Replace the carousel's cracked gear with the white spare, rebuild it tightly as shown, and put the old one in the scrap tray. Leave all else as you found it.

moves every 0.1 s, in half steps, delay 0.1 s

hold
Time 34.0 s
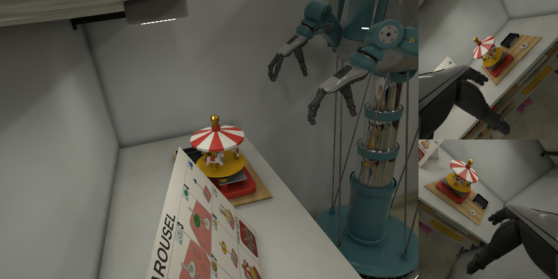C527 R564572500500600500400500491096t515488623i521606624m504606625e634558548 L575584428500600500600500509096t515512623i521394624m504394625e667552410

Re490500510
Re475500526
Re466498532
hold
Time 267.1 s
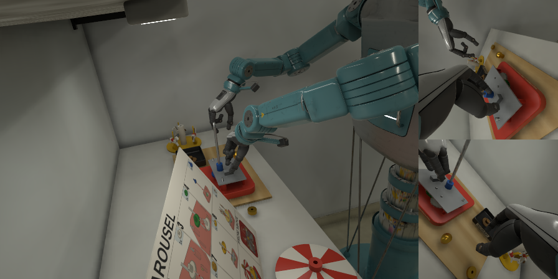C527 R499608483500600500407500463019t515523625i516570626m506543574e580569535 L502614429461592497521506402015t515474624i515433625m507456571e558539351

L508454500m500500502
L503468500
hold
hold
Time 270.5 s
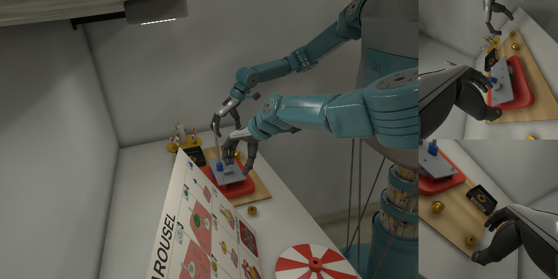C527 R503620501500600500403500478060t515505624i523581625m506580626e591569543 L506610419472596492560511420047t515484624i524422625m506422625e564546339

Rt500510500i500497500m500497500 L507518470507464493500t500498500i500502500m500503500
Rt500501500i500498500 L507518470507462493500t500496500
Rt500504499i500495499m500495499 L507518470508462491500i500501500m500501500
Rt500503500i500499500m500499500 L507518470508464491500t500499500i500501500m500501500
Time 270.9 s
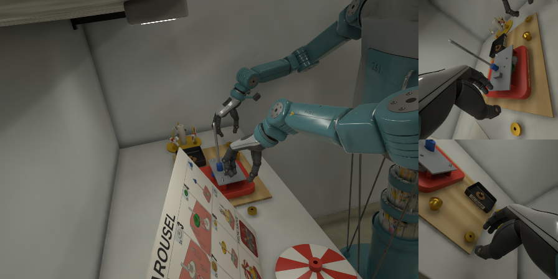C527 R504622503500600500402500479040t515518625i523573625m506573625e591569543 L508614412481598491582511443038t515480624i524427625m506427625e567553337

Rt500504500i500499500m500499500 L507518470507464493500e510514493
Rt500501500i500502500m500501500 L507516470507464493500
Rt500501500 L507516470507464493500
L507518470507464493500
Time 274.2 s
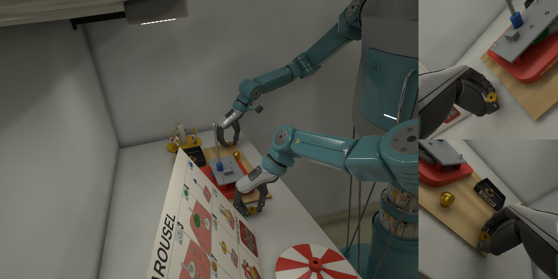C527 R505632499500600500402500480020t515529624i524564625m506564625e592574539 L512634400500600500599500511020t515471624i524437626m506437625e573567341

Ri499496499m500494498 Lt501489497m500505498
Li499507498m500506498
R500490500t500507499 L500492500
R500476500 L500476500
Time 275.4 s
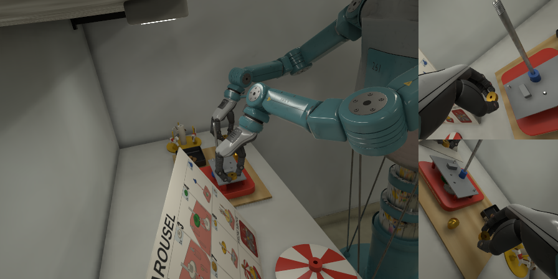C527 R501618487500600500414501449019t516530624i524564625m507564625e582569537 L502612412500600500591500542018t515470624i524437625m507438625e563559359

R484476451500462500500 L464512543499476501500e493474593
R484478451500462500500 L479520521500488503500e501490554
R482482449500462500500 L493518504500496503500e503502520
R482486446500462500500t500509497i499497499 L499510499
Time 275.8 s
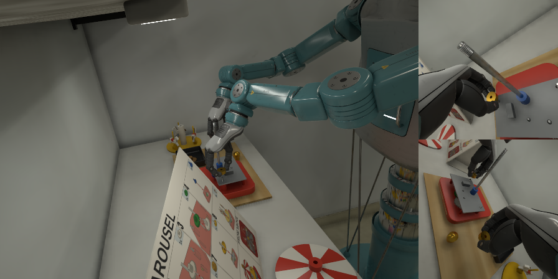C527 R497612475500600501434501425019t516530624i524564625m507564625e574567530 L495613420501600500581499558018t515470624i524437625m507438625e561554378

R482490446499462501500t500510497i499496499m499494498
R481494448499462501500t500511497i499495499m499493498
R482496446500462500500
R482498444500462500500
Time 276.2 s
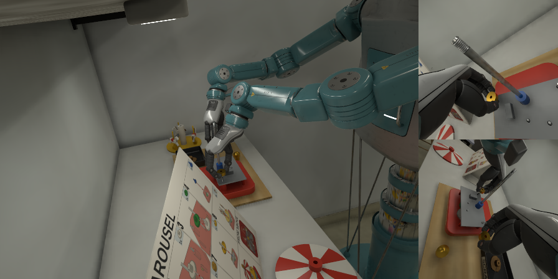C527 R493611464500600500458500409018t516530624i523563625m506563625e565565520 L495614420500600500581500558018t515470624i524437625m507438625e562554379

R481502445500462500500
R481506448500462500500
R485510458501470501500
R493516476501484501500
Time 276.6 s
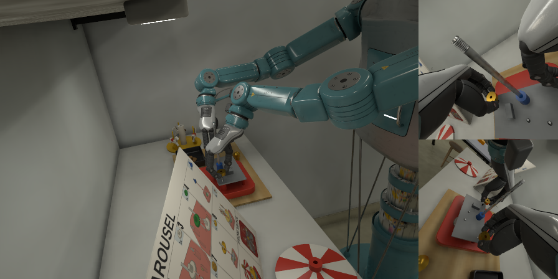C527 R489611452500600500484500401018t516530624i523563625m506563626e556561504 L495614420500600500581500558018t515470624i524437625m507438625e562555379

R499516493
Rt499509498i500497499m500494498
Rt499507498i500498499m500495498
hold
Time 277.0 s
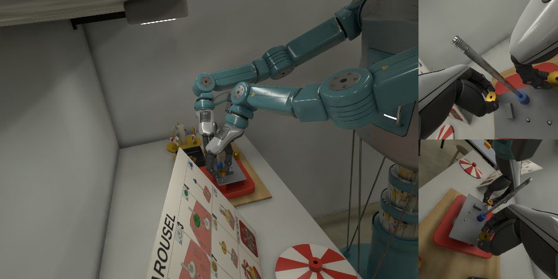C527 R488614450500600500489500401018t516530624i523563625m506563626e554559498 L495614420500600500581500558018t515470624i524437625m507438625e562555379

hold
R500502500 L501502499
R500506500 L501504499
R500508500 L501508499
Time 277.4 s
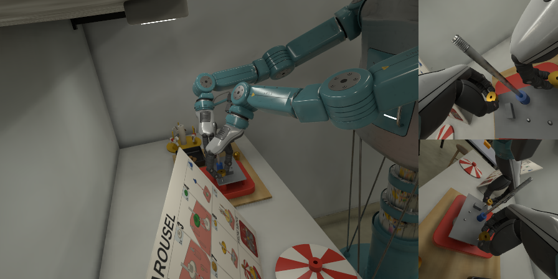C527 R488614451500600501488500401019t515530624i524563625m506563626e554559498 L495614420500600500581500558018t515470624i524437625m507438625e562555379

R500508500 L500510500
R500508500 L500510500
R500508500 L500508500
R500508500 L500508500
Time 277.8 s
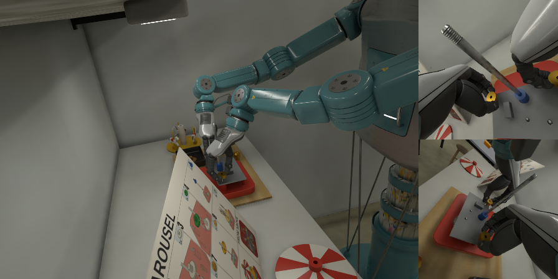C527 R488616450500600501488500401019t515530624i524563625m506563626e554560498 L495616420500600500581500558018t515470624i524437625m507438625e562555379

R500510500 L500508500
R500508500 L500506500
hold
hold
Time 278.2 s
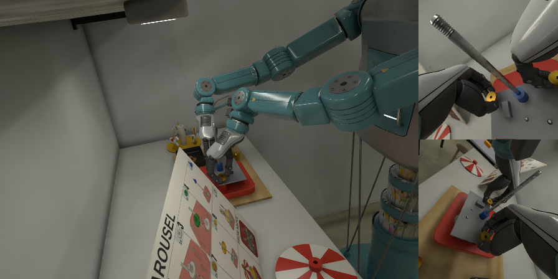C527 R488617450500600500488500401019t515530624i524563625m506563625e554560497 L495617420500600500581500558018t515470624i524437625m507438625e562556379

R500502503501536499500 L500500500500536500500
R501502501501570499500 L500500500500572500500
R501502501500588500500 L500500500500588500500e495498405
R501502501499592501500t501509498i499497500m500494498 L501500501501592499500
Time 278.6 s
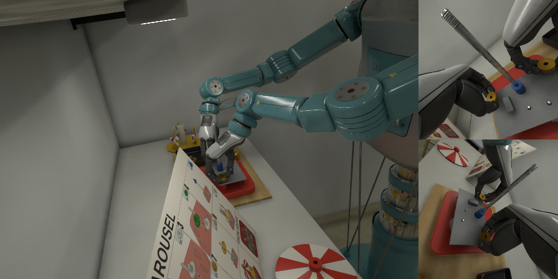C527 R488617450500600501457501410019t514530624i524563625m506564625e558565503 L495617420500600500596501529018t516470624i524437625m506438625e562557371

R501502501499594501500t502510497i499496499m500493497 L501500501501592499500
R500502500499592501500t502511497 L501502501501590499500
R500502500500588500500 L503502500501588499500e497472463
R500502500500584500500e514530460 L503502500500582500500
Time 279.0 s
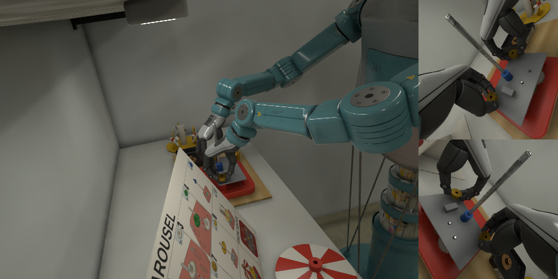C527 R488617450500600500414501449018t515530624i523563625m506563625e564572509 L495617420500600500596500471018t516470624i524437625m506438625e562555356

R500500500501576501500 L503502500500576500500
R501500501501572501500 L500502500500570500500
R500500503500566500500 L500500500500564500500
R500500503500542500500 L501500501500542500500
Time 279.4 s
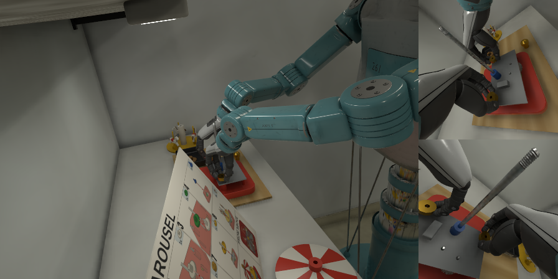C527 R488617450500600500400500509018t515530624i523563625m506563625e566577500 L495617420500600500561500421018t516470624i524437625m506438625e561552354

hold
hold
hold
R500502500t500505499i500498500m500496499 Lt501494499i499503499m500502499
R500502500501494499500t499500500i500499500m500499500 L501500501500494500500t501500500i500501500m500501500
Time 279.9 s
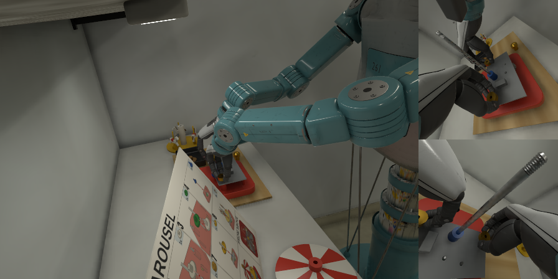C527 R488617450500600500402500521018t515530624i524563625m506563625e566577496 L495617420500600500550500414018t516470624i524437625m506438625e561553357

R500500500501472499500t500499500i500501500m500501500 L503502500499472499500t500501500i500499500m500499500
R501502501500446500500t500499500i500502500m500502500 L501502499499448499500t500501500i500498500m500498500
R501502501500432500500t500498500i500503500m500503500 L501502499500434500500t500502500i500497500m500498500
R500500500500426500500t500498500i500503500m500503500 L501500501500426500500t500503500i500497500m500498500
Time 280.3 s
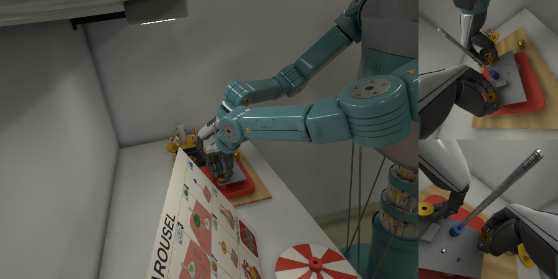C527 R488618450501600501400501501022t516528624i524564625m506564625e566577500 L495618420500600499566499425022t515472624i524436625m506436625e561552355

R499498499497422500500t500497500i500504500m500503500 L500500500500422500500i500496500m500497500
R500498500497418500500i500502500 L497498500501418501500m500497499
R500498500497414500500m500502500e478460523 L499498501501414501500
R499498499499408499500t500499500 L499500501501408501500t500501500i500499500m500498500
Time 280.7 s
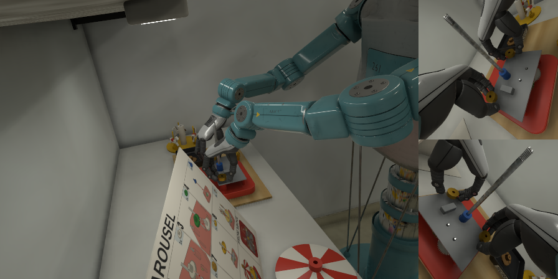C527 R488618451500600501415501448028t516526624i524569625m506568625e565573508 L495618420501600500596499471028t515475624i524432625m506432625e561552356

R497498500500408500500t500499500i500501500 L500500500499408501500
R499498499497410500500m500501500 L500500500500412500500
R499498499497416500500 L501500501500416500500t500501500
R500498497499442501500 L501500501499442499500
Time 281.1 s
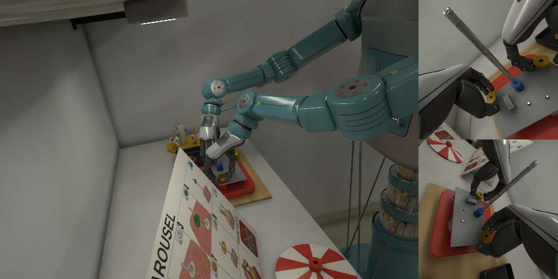C527 R488618451500600501464501407030t515525624i524569625m506569625e558564504 L495617420500600501593500536030t515475624i524431625m506430625e561555370

L503502500499476499500
hold
R500500500501500499500 L501500501
hold
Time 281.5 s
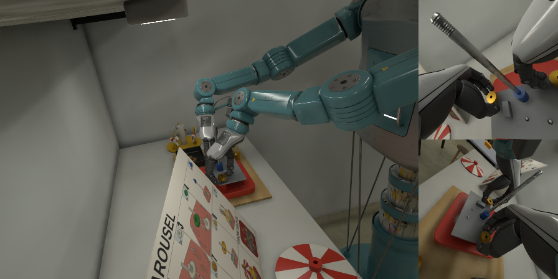C527 R488618450500600500489500401030t515525624i524570625m506570625e554560497 L495618420500600500581500558031t515476624i524431625m506430625e562555379

R500500500500500500500
hold
hold
R499498501t500501500i500498500m500498500 Lt500499500i500502500m500502500
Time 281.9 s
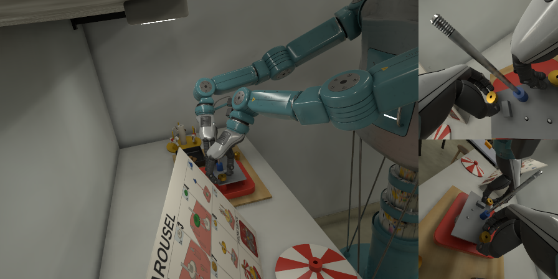C527 R488618450500600500489500401030t515525624i524570625m506570625e554559496 L495617420500600500581500558031t515476624i524431625m506430625e562555379

Rt500507500i500493500m500493500 L497500500t500493500i500507500m500507500
R499498501500502500500t500512500i500488500m500488500 Lt500489500i500512500m500512500
R500498500500508500500t500504500i500496500m500497500 L500498500500508500500t500489500m500511500
R499500501500538500500t500504499m500499499 L500500500500538500500t500498499i500500499m500500499e491496452
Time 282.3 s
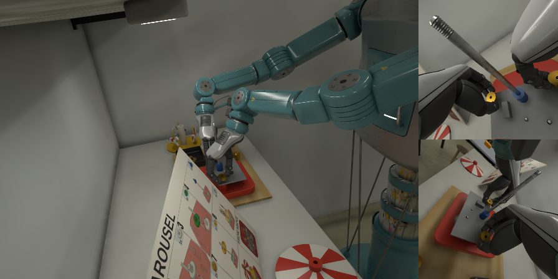C527 R488617450500600500488500401019t515529625i524563626m506564626e554559497 L495617420500600500582500558019t515471625i524437626m507437626e562555379

R501502501501568499500t500509497i499499498m500497497 L500502500500568500500t501494497i499501498m500500497
R503502500500584500500t501511496i499496498m500495497e544552555 L501500501500586500500t501489496i498503498m499502497
R501500499499594501500t501509497 L500498500500594500500t501490497
R500498500499598501500t502510498i499494499m500492498e537544514 L500498500500596500500t501490498i499506499m500505499
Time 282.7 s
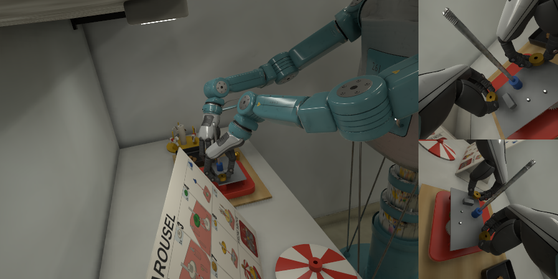C527 R488618451501600501442501418018t515531624i524564625m506565625e560567507 L495618420500600499599500511019t516470624i524436625m506437624e561555366

R500498500499592501500t502510498 L500498500501590499500t500490498i500507498e499478446
R500498500500586500500 L500500500501586499500
R500500500500580500500 L500500500501580499500i499507498
R500500500500574500500 L500498500501572499500
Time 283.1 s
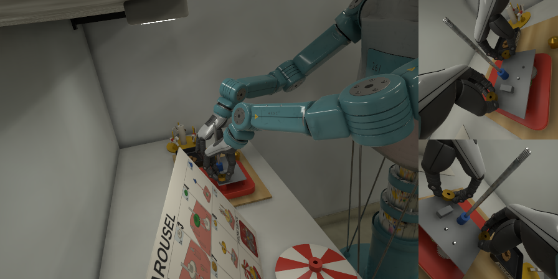C527 R488617450501600500405501470018t515531624i524563625m507564626e566575506 L495618420501600499586499448018t515470624i524437625m506437625e561551354

R500500500500570500500 L500500500500568500500
R499500501500564500500 L499500501501564501500
R500500500501542501500 L500498500501544501500
hold
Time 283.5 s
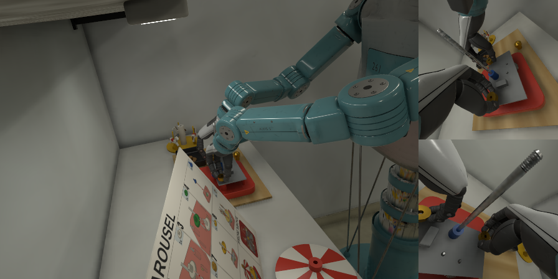C527 R488617450500600499402501518018t515530624i524563625m507564625e567578497 L495618420500600500553500415018t516470624i524437625m506438625e561552356

hold
R499498501500500500500
Rt501509497i499496499m499495498 Lt500492498i499505499m500503499
Rt500504499i500499499m500498499 Lt500497499i500502499m500501499
R500500500500496500500t500499500i500501500m500501500 L501500501500496500500t500501500i500499500m500499500
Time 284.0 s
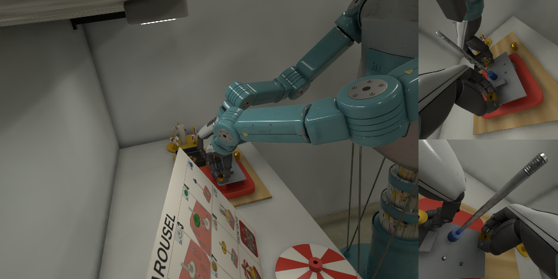C527 R488617450500600500402500521018t515530624i524563625m506563625e566578495 L495617420500600500550500413018t516470624i524437626m506437625e561553357

R500500500500474500500i500502500m500502500 L500500500500474500500t500501500i500499500m500499500e497486486
R501500501500448500500t500499500i500502500m500502500 L500500500499448499500t500502500i500498500m500498500e500486477
R501500501500434500500t500498500i500503500m500503500 L501500501500436500500t500502500i500497500m500497500e504502479
R501502501500428500500t500495500i500505500m500505500 L501500501500428500500t500504500i500495500m500495500
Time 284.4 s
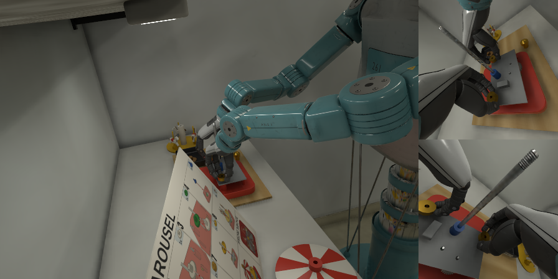C527 R488617451500600500400500497022t516528625i524565625m506565626e567578499 L495617420500600499570499428023t515473624i524435625m506435625e561551355

R500500500499422499500 L500500500500422500500
R500500500499418499500t500497500 L499500501501418501500m500497500
R500500500499414499500 L499500501501414501500
R500500500499408499500e469456506 L499500501501408501500
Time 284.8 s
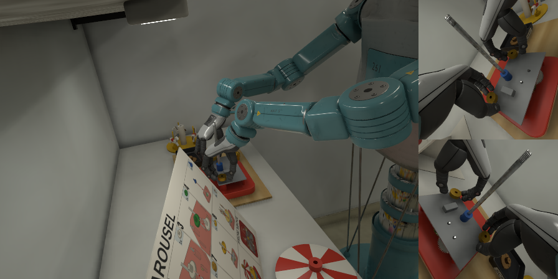C527 R488617451500600501418501443031t516524625i524569625m506570626e565574508 L495617420500600500597500477031t515476624i524430625m506431625e561553356

R499500501499406499500 L500500500500406500500
R499498501500410500500 L500500500500410500500
R500498497497416500500 L500502500499414499500
R500498497497440500500 L503502500499440499500
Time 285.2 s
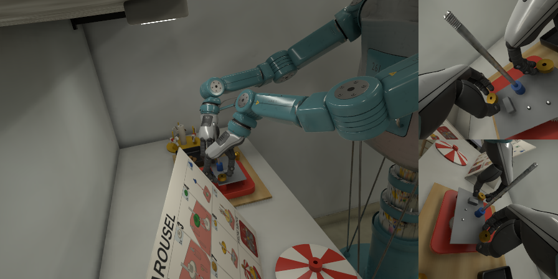C527 R488618451500600501470501405031t516524625i524570625m506570626e558565504 L494617420500600501591500541031t515476624i524430626m506430625e561556370

L503502500497472500500
R501500499501494501500 Le499492510
hold
hold
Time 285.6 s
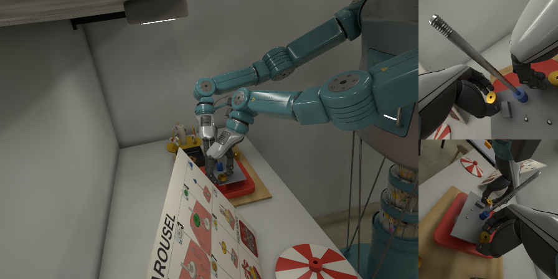C527 R488617450499600500489500401031t516524625i524570625m506570626e554560497 L495617420500600500581500559031t515476624i524430626m506430625e562556380

Rt500503500i500499500m500498500 L500500500t500498500i500502500m500501500
Rt500508500i500494500m500493500 L500500500501502499500t500492500i500507500m500506500
Rt499513500i500488500m500488500 Lt500487500i500512500m500512500
R499500501500508500500t499506500i500491500m500492500 L500500500500508500500t500494500i500507500m500506500
R499500501501538499500t500504498i499500499m500499498 L500500500500536500500t500497498i499500499m500499499
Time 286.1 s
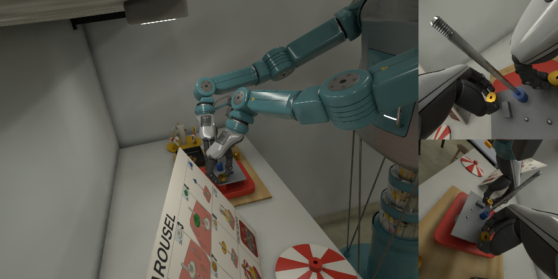C527 R488617450499600500489500401023t516528625i524566625m506566626e554560497 L495617420500600500582500558023t515472625i524434626m507434625e562555379

R500502503501568499500t501509497i499501499m500498497 L500502500500568500500t501492497i499501498m500500498
R500502503500586500500t501513496i499499499m500496497 L500500500500586500500t501489496i499503498m500502498
R500500500499592501500t501510497i499497499m499494498 L500500500500592500500e500490417
R499500499499592501500t500510497i499494498m499492497e533534518 L500500500500594500500t500490498i499506499m500504499
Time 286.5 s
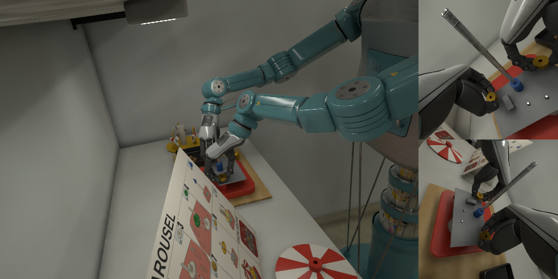C527 R488618451501600502449502414018t516532624i524564625m507565625e560567507 L495617420500600500598500520019t516470624i524436625m507436625e561556366

R499498499499590501500 L499498501501590499500t500490498
R497498500499586501500i499495499 L500500500501584499500e497474463
R499498501499582501500t501511497m500493498 L500500500501580499500t500490497m500505498
R499498501500576500500 L499500501500576500500
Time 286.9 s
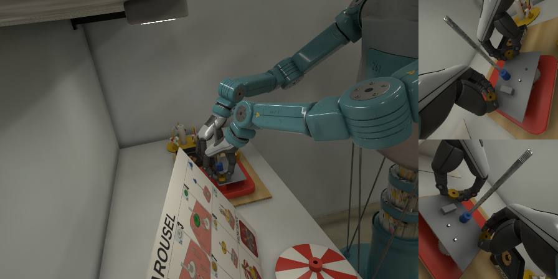C527 R489618450501600500408501462018t515531624i524563625m506564625e565573508 L495618420501600499590499456018t516469624i524436625m507436625e561552354

R499500501501572501500 L497500500501572501500
R499500501501566501500 L497500500501566501500
R500498503501544501500 L499498501501544501500
Lt499489497m500503499
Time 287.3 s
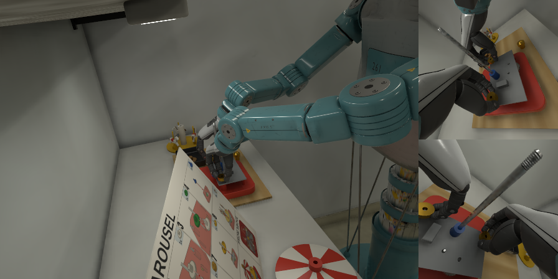C527 R488618450500600500401500514018t516531624i524563625m506564625e566577498 L495618420500600500556500417018t516470624i524437625m507437624e561552356

hold
R499500501
hold
hold
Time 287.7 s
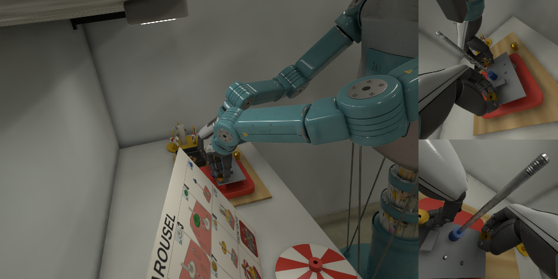C527 R488618450500600500402500522018t516531624i524563625m506564625e566577496 L494617420500600500550500413018t516470624i524436625m507436625e561553357

hold
hold
hold
Rt499511497 L501498501
hold
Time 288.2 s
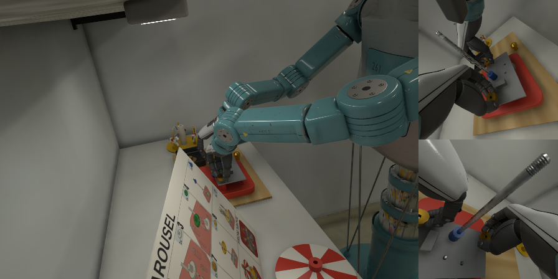C527 R488618450500600500402500521018t516531624i524563625m506564625e566577496 L494617420500600500550500413018t516470624i524436625m507436625e561553358

hold
Rt500506498i500498499m500497498 Lt499494498i500503499m500502499
R500498503500494500500t500501500i500499500m500499500 L501498501500496500500t500499500i500501500m500501500
R500498503500470500500t500499500i500501500m500501500 L501498501499472499500t500501500i500499500m500499500
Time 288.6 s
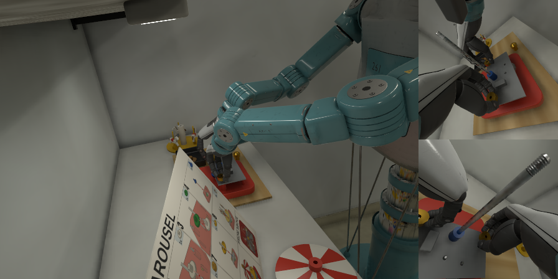C527 R488618450500600500402500521018t516530624i524563625m506564625e566577496 L495617420500600500550500413019t515470624i524436626m507436625e561553357

R500500500500446500500t500499500i500502500m500502500 L500500500499446499500t500501500i500498500m500498500
R500500500499434499500t499499500i500503500m500503500 L500500500500434500500t501502500i500497500m500498500
R500500500499426499500t499498500i500503500m500503500 L501500501501428499500t501502500i500497500m500497500
R500500500499420499500t499495499i500505500m500504500 L501500501501422499500t501504500i500496500m500497500
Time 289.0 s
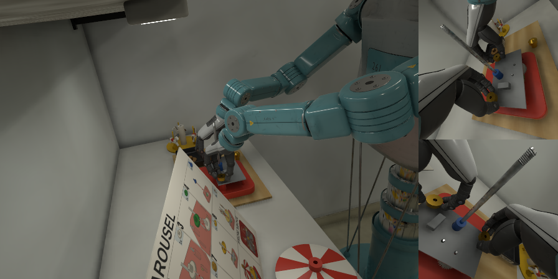C527 R488617451501600501401501483023t516528625i524566625m506566625e566576503 L495617420500600499579499438024t515472624i524434626m507434625e560550354

R501500499500418500500i500503500 L500500500501418501500t500503500
R501500499499412499500t499497500i500502500e478462523 L497500500500412503500
R501500499499406499500 L497500500499406501500
R499500501497408500500 L499500501500406500500
